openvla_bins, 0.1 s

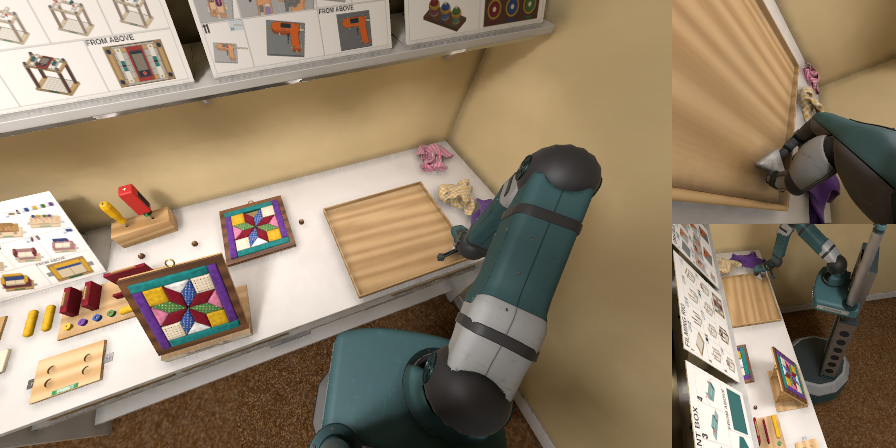R 442 81 961, 36 54 76, 6 -83 56, 13, tips 15 27 124, 15 66 126, 7 43 74. Base. Head 9 56. Camera 864, 0 -56 -83

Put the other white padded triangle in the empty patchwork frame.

128 128 128 128 128 128 0 128 128 128 128 128 127 128 128 128 128 128 128 128 128
